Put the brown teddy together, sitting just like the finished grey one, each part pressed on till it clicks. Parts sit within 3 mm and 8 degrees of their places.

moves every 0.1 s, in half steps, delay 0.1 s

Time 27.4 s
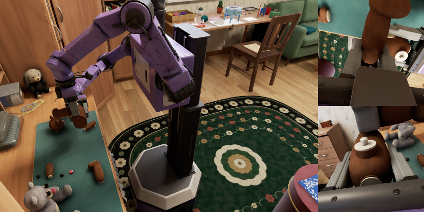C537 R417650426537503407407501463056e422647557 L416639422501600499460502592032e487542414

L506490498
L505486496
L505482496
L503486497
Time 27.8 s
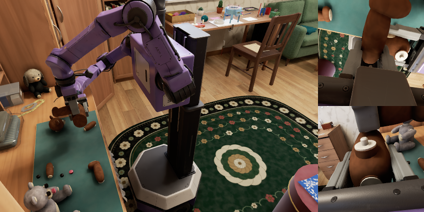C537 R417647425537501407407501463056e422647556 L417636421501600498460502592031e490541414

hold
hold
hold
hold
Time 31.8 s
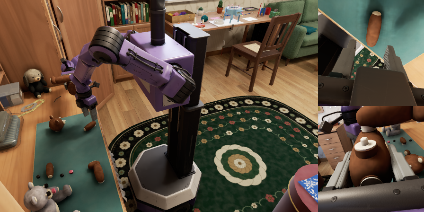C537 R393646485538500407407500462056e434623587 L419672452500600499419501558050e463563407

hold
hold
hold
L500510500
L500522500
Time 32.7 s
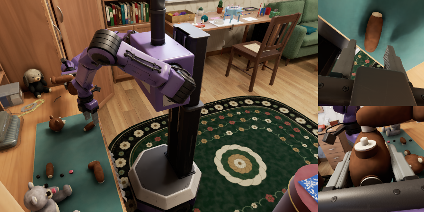C537 R393646485538500407407500462056e434623587 L419680453500600499418500557050e461566410

L500540500
L502526499500500500460
L500514500500500500460
L500508500500500500464
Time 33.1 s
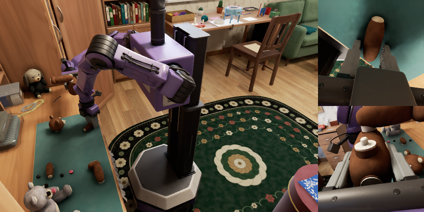C537 R393646485538500407407500462056e434623586 L419686453500600500418500557024e458571412

hold
L500504500
L500496500
L500482500
L498450494500502500500
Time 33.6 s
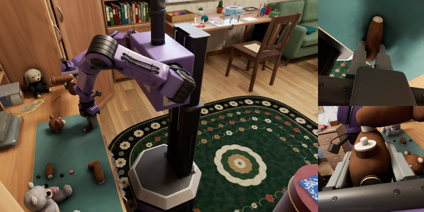C537 R393646485538500407407500462056e434623586 L419686453500600500418500557020e458570412

L496414486500506500500
L491378475500512500500e551438443
R501500498 L486352462500516500500e561434427
R506500486 L480328451500522500500e571436418
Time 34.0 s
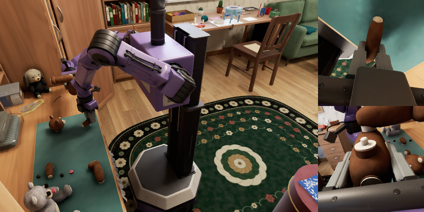C537 R393646485538500407407500462056e434623586 L418675452500600500419500559020e462565408

R515500465 L478312444500526500500e576440421
R531502425 L479306439500528500500e576448429
R547502385 L479308439499528498500e569456442
R561502353501502502500 L480318441499528498500e561466456
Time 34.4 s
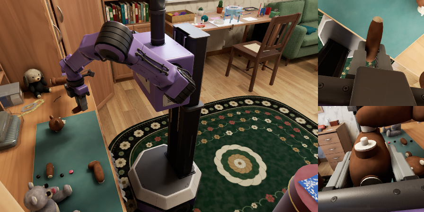C537 R395646481538500407407500462056e434625586 L415648444499600500427499568020e472556396

R568500332 L481332445499526498500e548472470
R574500322 L484366457499520498500e535480482
R575498320 L490406470499514498500
R574500324 L495464481
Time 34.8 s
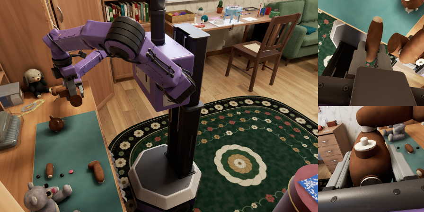C537 R406646454538500407407499462056e427636574 L412620435500600500437500578020e481551390

R569500336499504502500 L497512490500504500500
R555500369 L499546496
R540500404 L499560498
R523500446 L500548500
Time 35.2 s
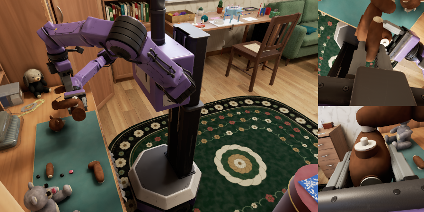C537 R416646430537500407407499463056e421644559 L411620433500600500439500579020e481552389

hold
R504502491
hold
hold
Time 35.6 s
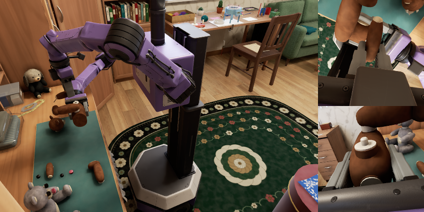C537 R418646425536500407407498464056e420645557 L411624433500600500439500579020e480552389

hold
L505514503
L508526506
L513542509498500499500e493506498
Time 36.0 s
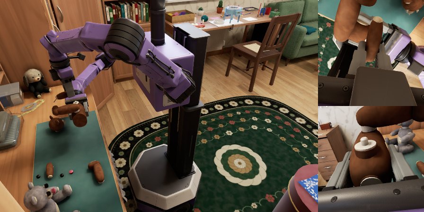C537 R418646425536500407407498464056e420645557 L411625433500600500439500579020e480552389

L513552509
L510550508
L507542504
L503528503
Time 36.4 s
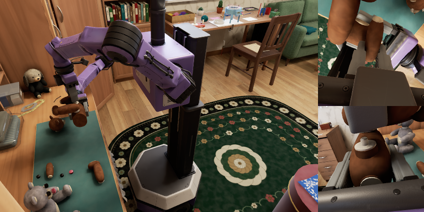C537 R418646425536500407407498464056e420645557 L413633435500600499439501579022e478554389

L502520501
hold
L500508500
hold
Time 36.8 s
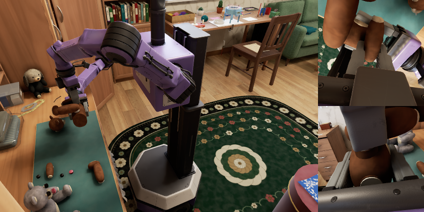C537 R418646425536500407407498464056e420645557 L413635435500600499439501579024e477554389

hold
L501510498
L503516495
L502522493
L504528491
R500496500500500500500 L506532490
